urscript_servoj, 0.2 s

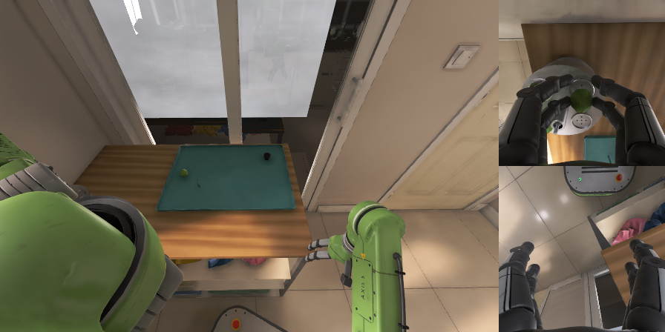R joints -15 -51 96 74 105 165 30, 369 -119 59, 0 0 -100, 0 100 0, 126, tips 18 -74 147, 18 74 147, -18 74 147, -18 -74 147. L joints 83 59 36 14 127 137 -111, 150 813 175, -2 3 -100, 91 40 0, 22, tips 18 19 147, 18 -19 146, -18 -22 147, -18 22 147. Torso joints 631. Base. Head 25 46. Camera 104 37 659, 63 29 -72, 42 -91 0
servoj([-0.2577, -0.8981, 1.6792, 1.2834, 1.8305, 2.8790, 0.5168]) # right
rq_move(0) # right
set_thumb([0.018, -0.074, 0.147]) # right
set_index([0.018, 0.074, 0.147]) # right
set_middle([-0.018, 0.074, 0.147]) # right
set_ring([-0.018, -0.074, 0.147]) # right
servoj([1.4489, 1.0351, 0.6303, 0.2381, 2.2205, 2.3830, -1.9378]) # left
rq_move(210) # left
set_thumb([0.018, 0.019, 0.147]) # left
set_index([0.018, -0.019, 0.146]) # left
set_middle([-0.018, -0.022, 0.147]) # left
set_ring([-0.018, 0.022, 0.147]) # left
set_torso([0.631])
set_base([0.000, 0.000, 0.0000])
set_head([0.4361, 0.7989])

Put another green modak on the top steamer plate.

servoj([1.4483, 1.0046, 0.6198, 0.2659, 2.2371, 2.3597, -1.9203]) # left
rq_move(209) # left
set_middle([-0.018, 0.010, 0.133]) # left
set_ring([-0.018, -0.010, 0.133]) # left
set_base([0.000, 0.000, 0.0004])
set_head([0.4338, 0.7986])
